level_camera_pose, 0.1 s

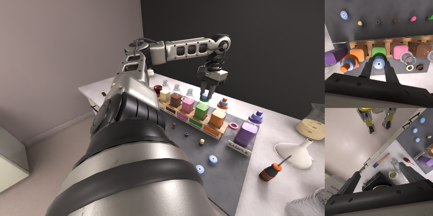R 308 83 -72, 0 100 0, -28 0 96, 110. L 204 267 461, 0 100 0, -52 0 86, 32. Base. Head 74 37. Camera 464, 0 60 80, 100 0 0
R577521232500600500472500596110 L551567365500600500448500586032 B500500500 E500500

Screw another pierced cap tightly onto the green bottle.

L551567365500600500449500586047 E499500
